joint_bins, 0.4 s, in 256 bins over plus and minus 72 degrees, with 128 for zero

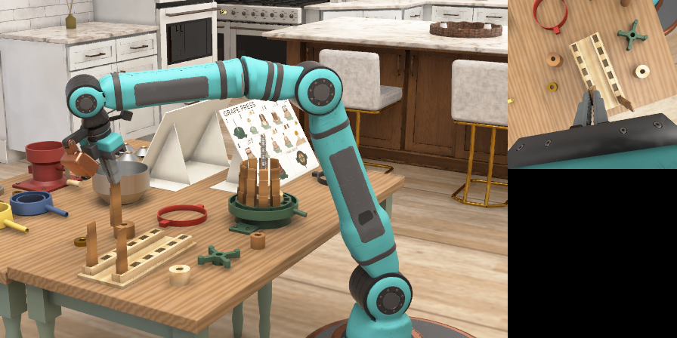R joints -36 15 79 -11 101 -38, 649 371 233, -10 -31 -94, -96 29 1, 6. Camera -358 1987 798, 35 -89 -28, -93 -37 0

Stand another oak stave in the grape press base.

140 114 140 142 136 175 0
